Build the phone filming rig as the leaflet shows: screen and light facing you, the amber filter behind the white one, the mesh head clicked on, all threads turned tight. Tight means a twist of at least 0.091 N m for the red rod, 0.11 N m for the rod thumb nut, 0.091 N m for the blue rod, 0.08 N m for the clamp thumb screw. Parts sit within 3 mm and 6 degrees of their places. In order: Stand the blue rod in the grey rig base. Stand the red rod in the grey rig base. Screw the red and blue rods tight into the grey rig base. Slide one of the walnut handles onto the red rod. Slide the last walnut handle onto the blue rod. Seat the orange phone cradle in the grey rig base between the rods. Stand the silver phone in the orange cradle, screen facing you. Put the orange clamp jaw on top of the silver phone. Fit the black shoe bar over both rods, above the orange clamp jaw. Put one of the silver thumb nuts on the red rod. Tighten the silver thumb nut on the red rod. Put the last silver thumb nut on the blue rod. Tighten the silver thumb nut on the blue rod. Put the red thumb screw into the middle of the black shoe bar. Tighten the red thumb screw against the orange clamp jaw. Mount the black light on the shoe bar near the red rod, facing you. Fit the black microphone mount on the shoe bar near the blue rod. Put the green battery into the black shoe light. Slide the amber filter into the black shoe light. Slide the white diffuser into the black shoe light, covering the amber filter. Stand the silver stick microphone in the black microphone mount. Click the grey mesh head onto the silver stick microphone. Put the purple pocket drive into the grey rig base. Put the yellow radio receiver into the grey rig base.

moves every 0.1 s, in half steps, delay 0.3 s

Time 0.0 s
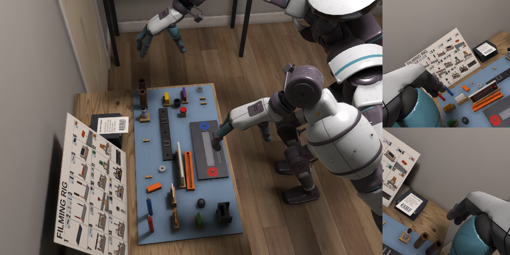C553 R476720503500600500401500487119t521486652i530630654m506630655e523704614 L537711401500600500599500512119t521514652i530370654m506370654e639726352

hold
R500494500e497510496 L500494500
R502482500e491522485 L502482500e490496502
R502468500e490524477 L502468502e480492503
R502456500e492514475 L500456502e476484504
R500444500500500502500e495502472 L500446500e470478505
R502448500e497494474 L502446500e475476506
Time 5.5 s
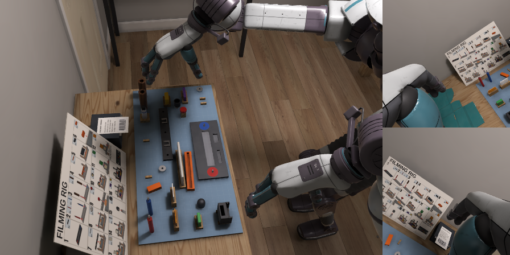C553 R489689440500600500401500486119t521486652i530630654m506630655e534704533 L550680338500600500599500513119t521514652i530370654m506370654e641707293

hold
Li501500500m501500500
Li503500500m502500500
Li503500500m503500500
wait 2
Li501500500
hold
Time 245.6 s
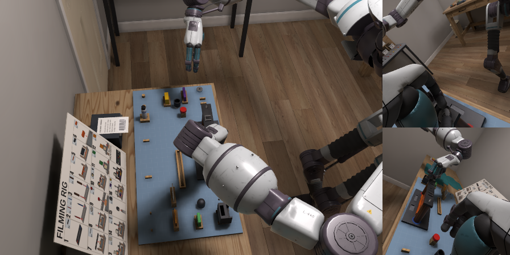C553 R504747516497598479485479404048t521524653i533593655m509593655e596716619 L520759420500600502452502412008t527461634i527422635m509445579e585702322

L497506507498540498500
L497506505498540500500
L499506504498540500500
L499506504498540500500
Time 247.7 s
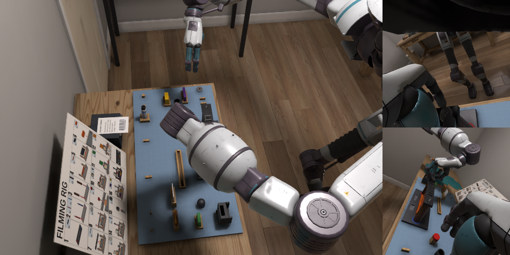C553 R504747517497598479484479404048t521524653i533593655m509593655e596716619 L520759421501600500413500451013t531465634i526419635m509445579e573701335

Rt500495501i499506501m500493497 Lt497499499m500500506
Rt500483502i496518502m499475482
Rt500473501i494529500m499467462
Rt501472499i492525498m500472447 Lm499499501
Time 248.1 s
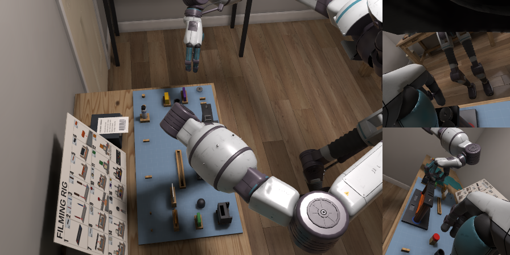C553 R504747517497598479484479404048t521524653i533593655m509593655e596716619 L520759421501600500413500451019t526470633i526415635m509447588e573701335

Rt501478497i493518496m501486463
Rt500488497i494509497m501497480 Lm500500501
Rm500499493
Rm500500495
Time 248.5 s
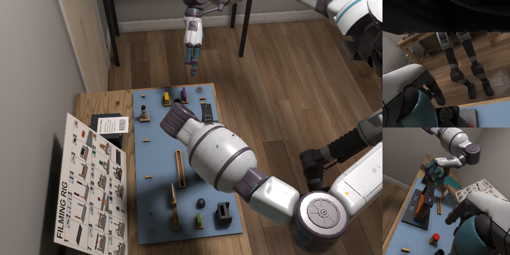C553 R504747517497598479484479404071t521498655i527621656m507558615e596716619 L520759421500600500413500451019t524469633i526415635m509446592e573701335

hold
R502506500502502500500t500502501i500497501 L500492500
R507530503506506499500t500505501i500494501 L500464498
R511560506510512498500t500509501i500491501 L498440490500492498500e510472488
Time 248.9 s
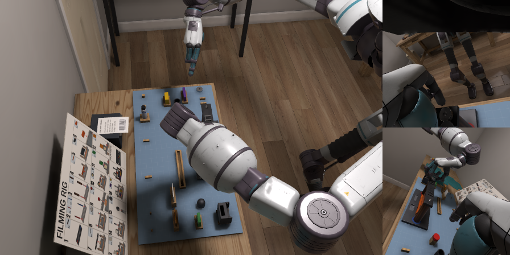C553 R504747517497598479484479404085t521486652i521628653m508554594e596716619 L520759421500600500413500451018t524469633i526415635m509446593e573701335

R516586509514516498500t500511501i500491500 L498446464503470495500e530476464
R518598511516518497500t500512501i500493499 L497468436505448493500e560492435
R520602509517520495500 L495486416507434493500e581504419
R517594507517518495500i500495499 L495492412509430494500e591506417
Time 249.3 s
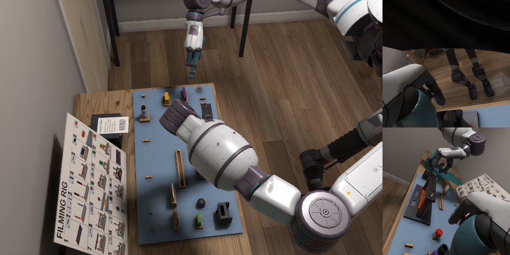C553 R506756518497599484478484404073t521492653i522617656m508554593e599716620 L520751419501600500415501447018t524469633i526415635m509446593e576697332

R516576507514514498500t500501498i500493500 L495496412509430496500e598508420
R512558508510512498500t500505499i500491496 L497496415509430496500e601508425
R505528505t500508500i501490490 L497494415512430498500e609504428
R502510502t500508498i502490485 L497496413512430500500e614504433
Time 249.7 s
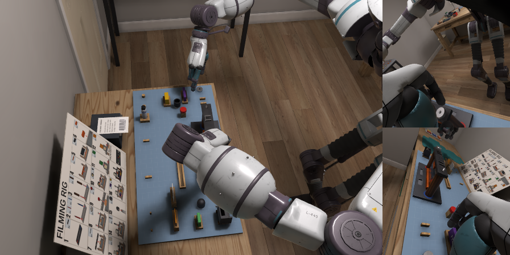C553 R509775520499600495467495406060t522503654i522611655m508554593e601717621 L519748405504600505443507418018t524469633i526415635m509446593e588697319

Rt500510493i502491485 L499498415510430500500e615502441
Rt502511485i501497492 L498496419511434502500e607500453
Rt502511482i501497496 L498498433509444503500
Rt501507488i500497498 L500498451507460503500
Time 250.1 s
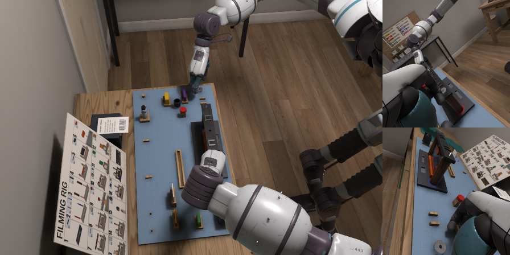C553 R511783521500600499461499408045t522510653i523597645m508554593e602719621 L518747387502599514491514401018t524469633i526415635m509446593e610698304

Rt500504494 L500502476503478504500
Rt500503498
Rt500499502i500498500
R500500500t501503501i501494499m500500497
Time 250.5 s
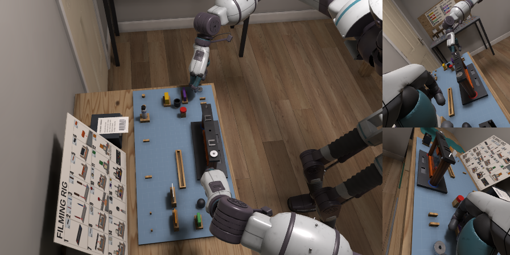C553 R511782521500600499462499408029t524524635i525591636m508554593e602718621 L517746373495598519530520407018t524469633i526415635m509446593e629698296

Rt500500499i500501500m500500501
Rt500501498i500499500m500500501
Ri500503501
R500500498
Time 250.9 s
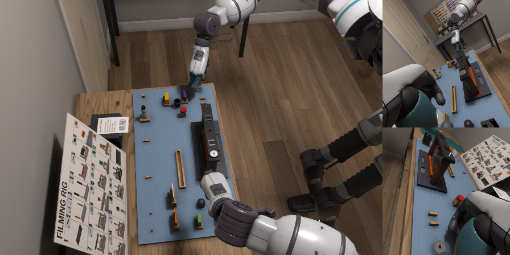C553 R511782521500600499462499408025t524525635i525588635m508554592e602718621 L517746373493598519533520408018t524469633i526415635m509446593e631698296

Ri500502500
hold
hold
R502502500e498512500 Le498512500
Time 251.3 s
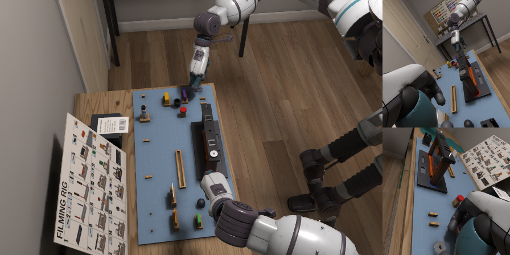C553 R511782521500600500462499408025t524526633i525589635m508554593e601718621 L517746373493598519533520408018t524469633i526415635m509446593e631698296

R502518500t500501500
R502536500t500503499i500497499m500500499
R498540500t500501500i500499500m501500500
R500542500t500502500i500498500
R500526500t500505499i500495499m500500497 L500502500
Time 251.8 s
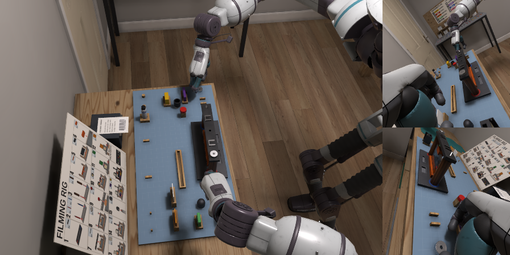C553 R511784521500600500462500408025t524526633i525590635m508554593e602720621 L517746373493598519533520408018t524469633i526415635m509446593e630700296

R500508500t500501500i500499500m499500500
hold
Rm500500502
hold
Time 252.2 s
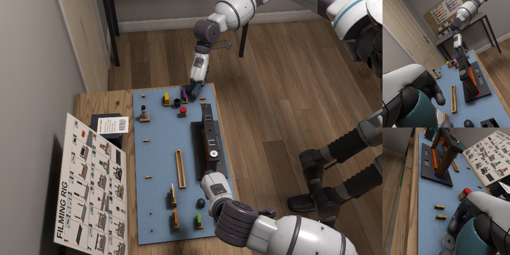C553 R511791521500600499462499408021t524529633i525587634m509554592e601723621 L517746373493598519533520408018t524469633i526415635m509446593e631700296

R500504500
R500506500
R500506500
R500506500502500500500t500501500i500499501
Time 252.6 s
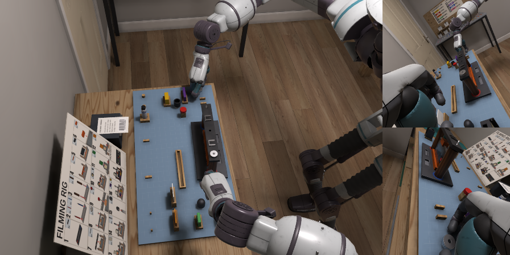C553 R511791521500600499462499408021t524529633i525587635m508554593e601723621 L517746372493598519533520408018t524469633i526415635m509446593e631700296

Rt500505500i500496501
R500504500
Rt500504500i500496501
R503504504t500502500i500496500
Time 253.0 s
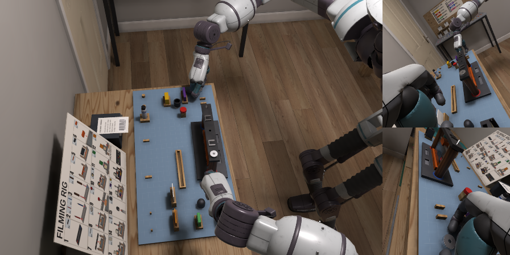C553 R511792521500600500462500408020t524530633i525586634m508554593e601723621 L517746372493598519533520408018t524469633i526415635m509446593e631700296

R503504504i501495500
Rt500502500i501495500
Rt500502500
Rt500503500i500496501
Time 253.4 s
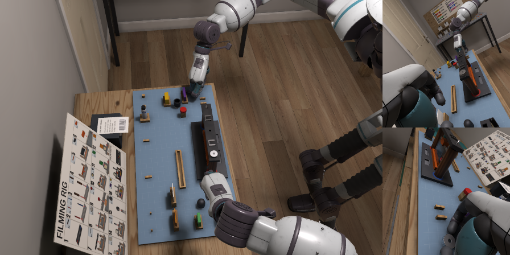C553 R511792521500600500462500408014t524534633i526583635m508554593e601723620 L517746372493598519533520408018t524469633i526415635m509446593e631700296

R500502502t500498500i500500501
Rt500500499i500499499m500500499
R500504502t500502498i500497498m500499496
Rt500504499i500496499
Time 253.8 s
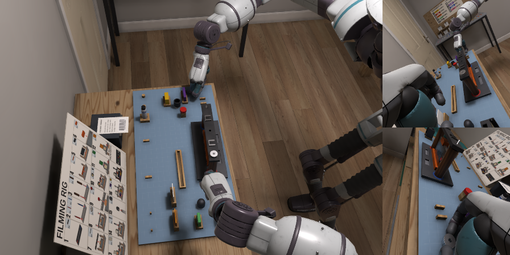C553 R511791520500600500462500408010t524536633i526579635m508554593e601723621 L517746372493598519533520408018t524469633i526415635m509446593e631700296

Rm500500496
Rm500500496
Rm500500496
Rm500500496
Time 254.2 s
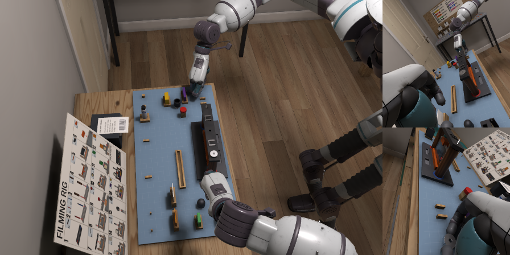C553 R511792521500600500462500408009t524536633i526578634m509553589e601723621 L517746373493598519533520408018t524469633i526415635m509446593e631700296

R500498500t501504499i501496499m500500496
R500492500m500500496
R500482500t500503499
R500474500t500502499i500498499m500502498
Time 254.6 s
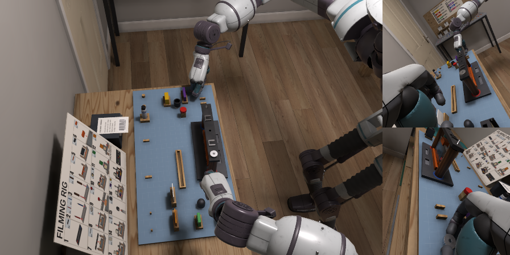C553 R511792521500600500462500408009t524536633i526578635m509554584e601723621 L517746372493598519533520408018t524469633i526415635m509446593e631700296

R501468494i500498500m500501501
R503458469m500501503
R506446440
R508438419
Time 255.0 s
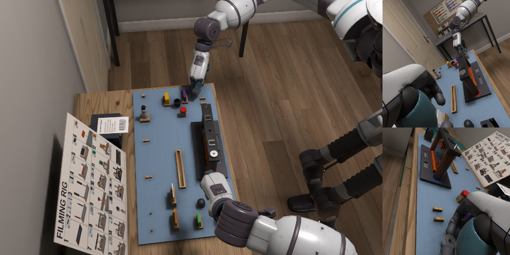C553 R511788521500600500461500408010t524536633i526578635m509555580e601722621 L517746373493598519533520408018t524469633i526415635m509446593e631700296

R507432413m500500502
R509432411e443502465
R509432413
R509432413
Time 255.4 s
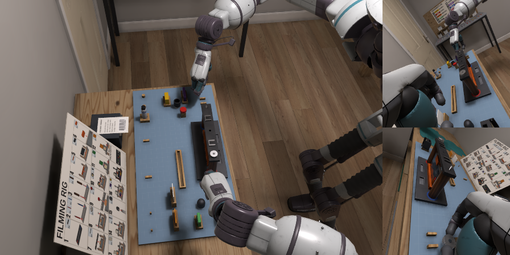C553 R512776508500600500462500408010t524536633i526578636m509555584e596723618 L517746373493598519533520408018t524469633i526415635m509446593e631700296

R509434411
R510442409
R510458409e435500442
R508486428
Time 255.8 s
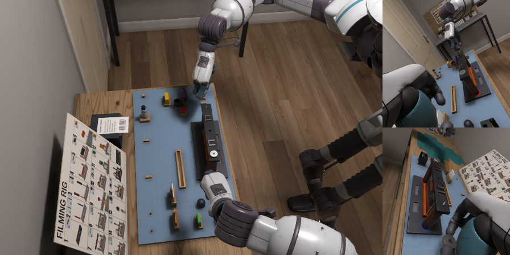C553 R514761489500600500461500408010t524536633i526578636m509555585e584723610 L517746373493598519533520408018t524469633i526415635m509446593e630700296

R505508450
R504514477
R501506494
hold
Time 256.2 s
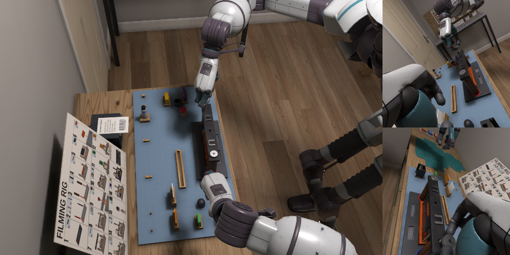C553 R516755472500600501462501408010t524536633i526578636m509555585e571724599 L517746372493598519533520408018t524469633i526415635m509446593e631700296

hold
hold
R500504500
R500508500
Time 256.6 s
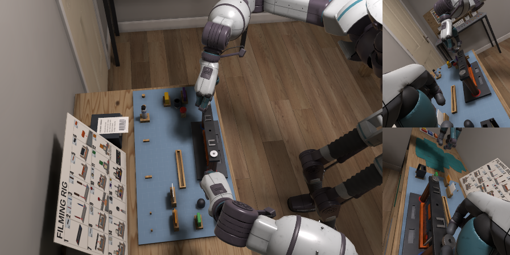C553 R516756471500600500462500408010t524536633i526578636m509555585e569726597 L517746373493598519533520408018t524469633i526415635m509446593e631700296

R500510502
R500510502
R500510500
R500510500
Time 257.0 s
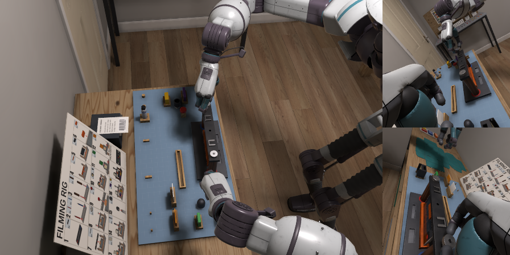C553 R516757471500600500462500408010t524536633i526578636m509555585e569726597 L517746372493598519533520408018t524469633i526415635m509446593e631700296

R500512500
R500510500
R500506500
hold
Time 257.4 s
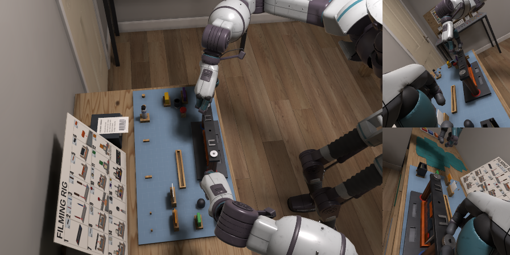C553 R516759471500600500462500408010t524536633i526578636m509555585e570727597 L517746372493598519533520408018t524469633i526415635m509446593e631700296

hold
R500504500500532500500i500497499m500500499
R500504502500564500500t501503499i500496498m500500498
R502502502500580500500m500500496
R500502500500580500500t501504499
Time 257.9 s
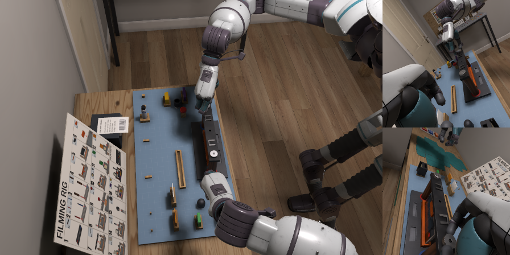C553 R516760471500600500462500408010t524536633i526578635m509555585e570727597 L517746372493598519533520408018t524469633i526415635m509446593e631700296

R500502500502580502500m500500497e474512468
R500502502502576502500t501503500i501497499
R500500500502548502500t500501500i500499500m500500501
R500500500502518502500t500499500i500501500
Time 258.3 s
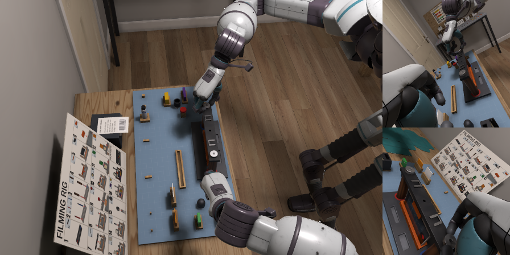C553 R516760471501600500421501438009t524537633i526578635m509555582e569729595 L517746372493598519533520408018t524469633i526415635m509446593e631700296

R500500502
Rt500499500i500501500
Rt500499500i500501500
Rt500496500i499503500
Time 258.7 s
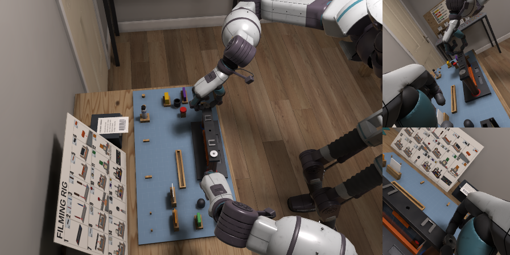C553 R516760471501600500405501470010t524536633i526578635m509555581e565731590 L517746372493598519533520408018t524469633i526415635m509446593e631700296

Rt500495500i499507500m500499503
Rt500497500m500499507
Rm500500507
R500498500i500501500m500500507
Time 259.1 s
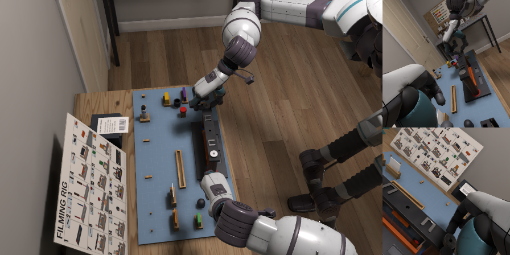C553 R516760471500600501405500470015t524533633i526581635m509555582e565731590 L517746372493598519533520408018t524469633i526415635m509446593e631700296

R500486500
R500474500m500500503
R500472500
R502480500500500498500
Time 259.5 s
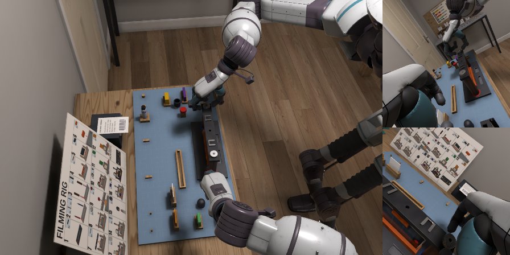C553 R516760471500600501405501470019t524531633i525586635m509554591e565731590 L517746373493598519533520408018t524469633i526415635m509446593e631700296

R514490508504500487500
R521498517506500479500
R516506511505500483500
R507512505
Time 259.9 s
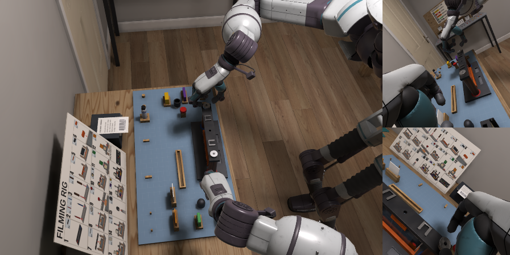C553 R518755472504600502405504470019t524531633i525586635m508554592e564729589 L517746372493598519533520408018t524469633i526415635m509446593e631700296

hold
hold
hold
R500502502
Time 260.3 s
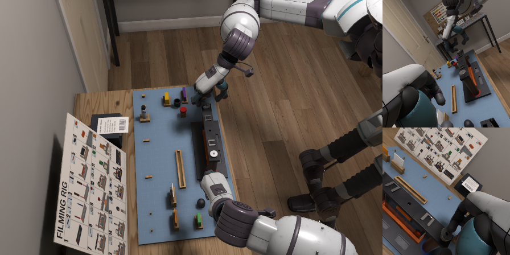C553 R520757474511599504405512470019t524531633i525586635m508554592e563728589 L517746372493598519533520408018t524469633i526415635m509446593e631700296

R500504512500492500500i500499501
R502506522500486500500
R510506525500484498500
R519506517500482498500
R523506504500482498500
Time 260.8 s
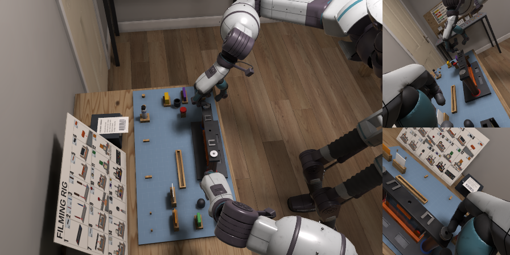C553 R520757475511599504406511467018t524531633i526585635m508554592e564728590 L517746372493598519533521408018t524469633i526415635m509446593e631700296

R521506490500482498500
R511506480502482498500
R500508476502482498500
R493508483500486498500i499501501
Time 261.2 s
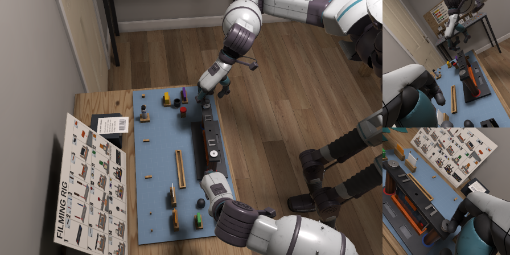C553 R523757477510599505411511455018t524531633i525585635m508554592e569728595 L517746373493598519533520408018t524469633i526415635m509446593e631700296

R490508492500490500500i499502502
R489508496500494500500i499503502
R489508498502494498500i499504502
R487510498502494498500i499505502
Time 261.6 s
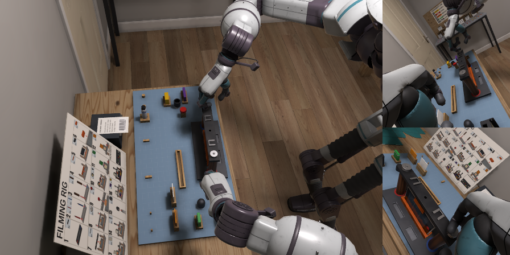C553 R523757474510599506417511446017t524531633i526583634m508554592e567728593 L517746372493598519533520408018t524469633i526415635m509446593e631700296

R486510500502494498500i499506502
R481510509500490498500i499506503
R477510520500484500500i498507503
R483510529502482500500
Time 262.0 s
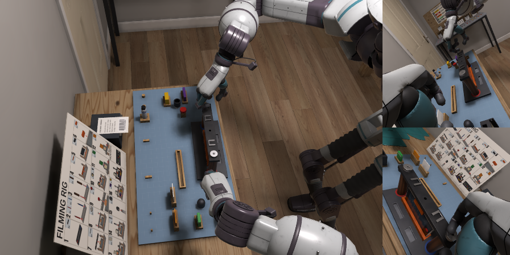C553 R521757473509599507419511442017t524531633i526582634m508554592e567728593 L517746372493598519533520408018t524469633i526415635m509446593e631700296

R496510533502484498500i498505503
R511508528502484498500i499504503
R520508521502484498500
R523508504502482498500i499501503
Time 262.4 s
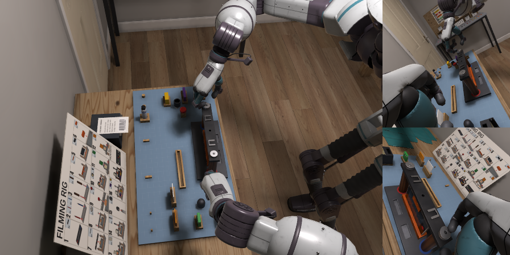C553 R518757476508599507427511433019t524531633i525587635m508554592e569728595 L517746372493598519533521408018t524469633i526415635m509446593e631700296

R519510491504482497500i500499502
R509510480504482497500i500497502
R500510476502482498500i500497501
R493510481502486498500i500497501
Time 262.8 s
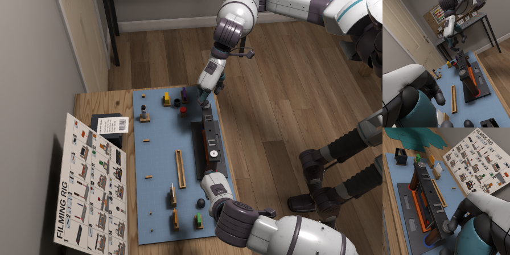C553 R522756478506599508436510423021t524531633i524590636m508554592e572727599 L517746373493598519533520408018t524469633i526415635m509446593e631700296

R492510489502490498500
R489508496502494498500
R489508498502494500500i499503501
R487508498502494500500i499505501
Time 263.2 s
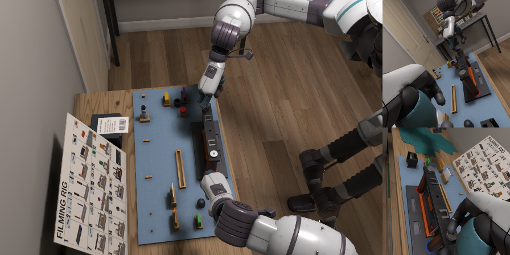C553 R521757475506599509444511418017t524531633i525584636m508554592e569728596 L517746373493598519533520408018t524469633i526415635m509446593e630700296

R484508501502494500500
R479508510502490500500i499506502
R475508519502486500500
R483508527502484498500i499504502
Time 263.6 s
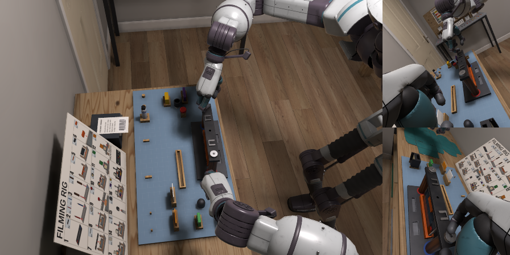C553 R519757474506599510448511415017t524531633i526583635m508554592e568728595 L517746372493598519533520408018t524469633i526415635m509446593e631700296

R495508531500482498500i499503502
R509508527500482500500
R518508519502482500500
R523508504504482499500i500498501
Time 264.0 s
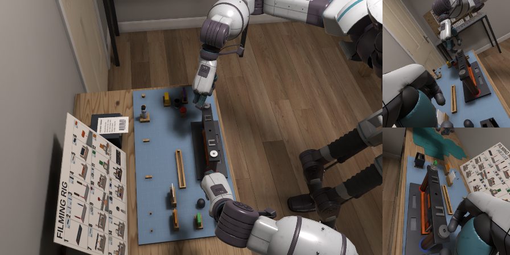C553 R515757478505599510457511410019t524531633i525588635m508554592e568728595 L517746372493598519533521408018t524469633i526415635m509446593e631700296

R521508490504482497500i500496501
R510510478502482498500i500495500
R497508474502484500500i500497500
R490508479502486500500
